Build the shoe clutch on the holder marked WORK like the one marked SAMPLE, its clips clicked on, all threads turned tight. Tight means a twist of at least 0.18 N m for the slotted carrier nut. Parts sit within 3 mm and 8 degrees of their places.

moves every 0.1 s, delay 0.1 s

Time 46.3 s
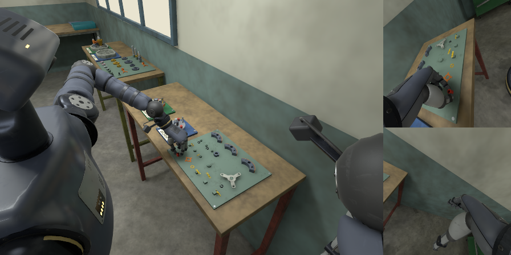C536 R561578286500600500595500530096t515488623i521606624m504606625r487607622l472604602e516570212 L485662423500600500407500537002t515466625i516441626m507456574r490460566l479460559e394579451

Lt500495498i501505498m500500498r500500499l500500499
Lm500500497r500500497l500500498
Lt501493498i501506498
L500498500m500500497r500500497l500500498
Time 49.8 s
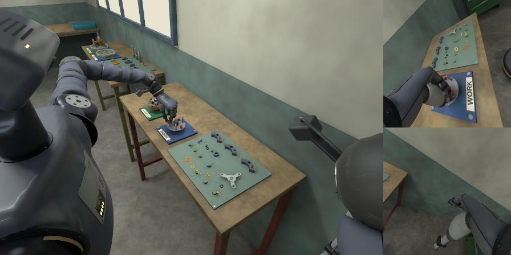C536 R561578286500600500595500530096t515488623i521606624m504606625r487607622l472604602e516570212 L472649469500600500411500546001t516465625i516442626m507456568r490459561l479459555e386574448

L500500500
L500501500
L500502500
L500503500
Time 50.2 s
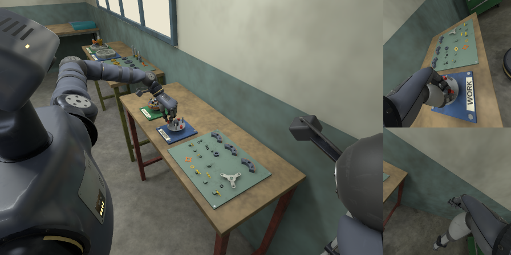C536 R561577286500600500595500530096t515488623i521606624m504606625r487607622l472604602e516570212 L472649469500600500411500546001t516465625i516442626m507456568r490459561l479459555e387574448

hold
L500502500
L500503500
L500505500
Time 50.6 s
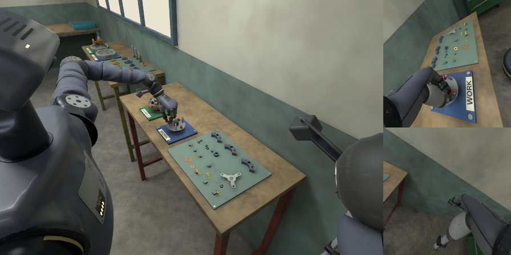C536 R561577286500600500595500530096t515488623i521606624m504606625r487607622l472604602e516570212 L472650469500600500411500546001t516465625i516442626m507456568r490459561l479459555e387574448

L500506500
L500506499
L500504500
L500503500
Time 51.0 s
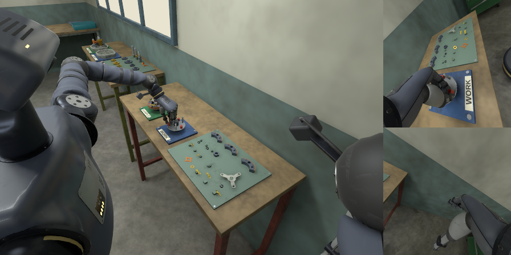C536 R561577286500600500595500530096t515488623i521606624m504606625r487607622l472604602e516570212 L472652468500600500411500546001t516465625i516443626m507456568r490459561l479459555e388575448

hold
hold
hold
Lt500497499i501503499
Lt499500500i500501500
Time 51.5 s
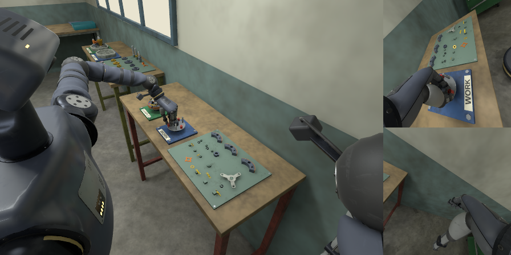C536 R561577286500600500595500530096t515488623i521606624m504606625r487607622l472604602e516570212 L472653469500600500411500546001t516465625i516443626m507456568r490459561l479459555e388575448

Lt500502500i500498500
Lt500503500i499497500
Lt500504500i499496500
Lt500507500i499492500m500500502r500500501l500500501
